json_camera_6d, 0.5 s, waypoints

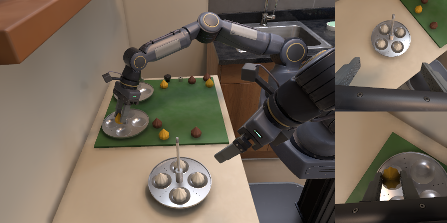R -176 20 968, -29 90 32, -60 -43 68, 32. L 145 61 547, -38 47 79, 65 -47 59, 110. Base. Camera 659, -6 -81 -58
{"right": {"position": [-0.176, 0.020, 0.968], "rotation": [-0.748, -0.005, -0.664, -0.596, -0.434, 0.676], "gripper": 0.032}, "left": {"position": [0.145, 0.061, 0.547], "rotation": [-0.655, -0.745, 0.129, 0.652, -0.470, 0.595], "gripper": 0.110}, "base": [0.000, 0.000, 0.000]}

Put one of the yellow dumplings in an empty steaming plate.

{"right": {"position": [-0.173, 0.059, 0.999], "rotation": [-0.748, -0.007, -0.664, -0.595, -0.435, 0.675], "gripper": 0.031}, "left": {"position": [0.145, 0.061, 0.548], "rotation": [-0.655, -0.745, 0.128, 0.652, -0.471, 0.594], "gripper": 0.110}, "base": [0.000, 0.000, 0.000]}
